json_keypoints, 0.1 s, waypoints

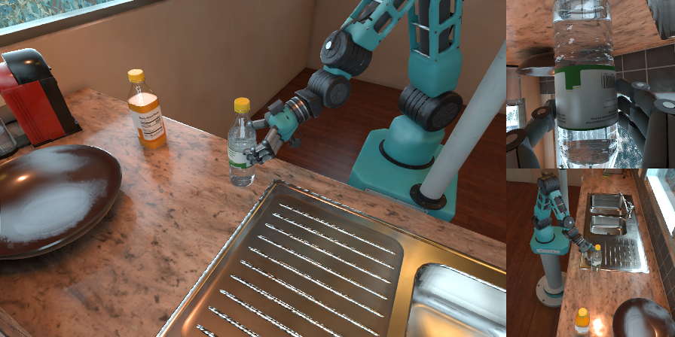R 354 421 171, 51 74 -45, -82 57 0, 53, tips 0 -38 122, 19 29 123, 0 30 123, -19 30 123. Camera 90 864 575, 36 -65 -67, -87 -50 2
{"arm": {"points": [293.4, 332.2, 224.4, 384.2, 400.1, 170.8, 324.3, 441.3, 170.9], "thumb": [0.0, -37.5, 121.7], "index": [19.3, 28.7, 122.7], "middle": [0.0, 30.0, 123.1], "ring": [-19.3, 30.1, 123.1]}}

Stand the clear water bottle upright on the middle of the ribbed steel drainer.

{"arm": {"points": [250.0, 361.5, 222.0, 308.3, 456.5, 168.8, 251.9, 473.1, 169.1], "thumb": [0.0, -20.8, 119.5], "index": [19.3, 19.8, 121.1], "middle": [0.0, 21.9, 121.9], "ring": [-19.3, 22.0, 121.9]}}
